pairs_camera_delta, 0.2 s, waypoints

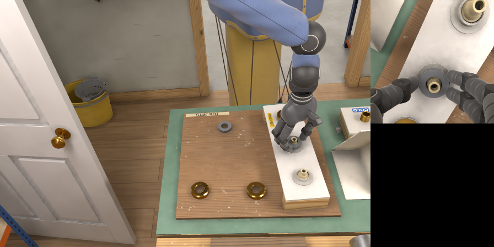R 350 50 1151, 12 69 71, -91 37 -21, 42, tips 0 -32 177, 15 32 178, -15 33 178. Base. Camera 1880, -13 -69 -71

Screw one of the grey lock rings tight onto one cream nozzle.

position x=-1 y=+3 z=+0 rotation rx=+3.2 ry=+17.3 rz=+17.7 grip=-15 thumb thumb_x=+0 thumb_y=+6 thumb_z=-1 index index_x=+0 index_y=-4 index_z=-1 middle middle_x=+0 middle_y=-4 middle_z=-1
